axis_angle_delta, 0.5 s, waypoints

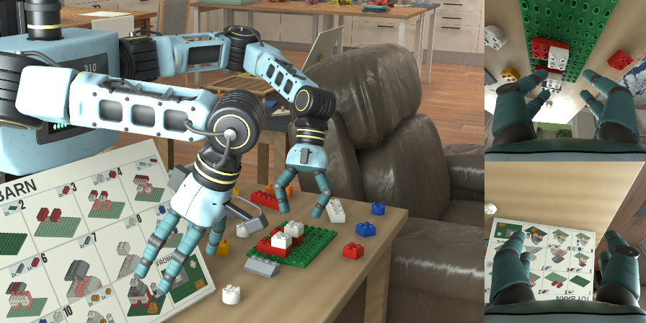R 531 -235 201, -39 -4 -92, 10 -99 0, 112, tips 19 -66 131, 19 66 131, -19 66 131, -19 -66 131. L 458 281 87, 7 -36 -93, 96 28 -3, 49, tips 18 33 131, 19 -32 131, -19 -32 131, -19 32 131. Base. Camera 1071 -958 626, -50 81 -30, 85 52 1

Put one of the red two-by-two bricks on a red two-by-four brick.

right position: 0.0 0.0 0.0; middle: 0.0 0.0 0.0; ring: 0.0 0.0 0.0
left position: 3.0 1.3 0.3; rotation: 0.12 0.08 0.99 43.7; gripper: 5.0; thumb: 0.0 0.0 0.0; index: 0.0 -0.1 0.0; middle: 0.0 0.0 0.0; ring: 0.0 0.0 0.0
base: 0.0 0.0 0.0
